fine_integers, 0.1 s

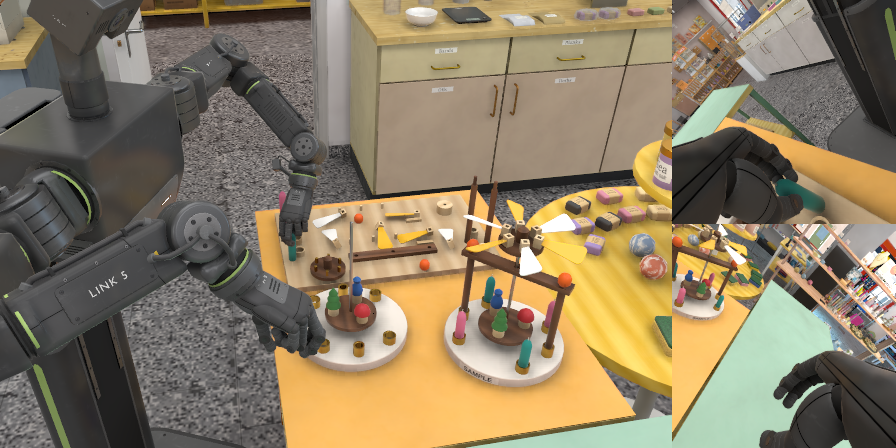R 454 -250 334, 0 0 -100, 99 17 0, 30, tips 12 18 104, 20 61 105, 6 60 105, -8 34 55, -18 33 50. L 258 319 78, 0 0 -100, 5 100 0, 10, tips 13 -29 104, 20 -51 105, 5 -52 105, -8 -33 50, -18 -33 45. Base. Camera 668 -802 909, -22 80 -56, 97 26 -1
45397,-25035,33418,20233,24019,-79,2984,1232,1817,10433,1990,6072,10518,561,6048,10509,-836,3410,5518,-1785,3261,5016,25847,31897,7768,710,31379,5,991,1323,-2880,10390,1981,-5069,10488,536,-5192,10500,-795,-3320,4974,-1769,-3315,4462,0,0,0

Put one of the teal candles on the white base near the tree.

45405,-25026,33432,20235,24021,-74,3000,1236,1804,10434,2001,6021,10501,556,6022,10512,-868,3401,5454,-1729,3274,4964,26220,31172,9865,370,31396,-1,0,1324,-3981,10039,1881,-4572,10340,536,-4542,10248,-795,-3419,4813,-1764,-3415,4298,-8,12,0
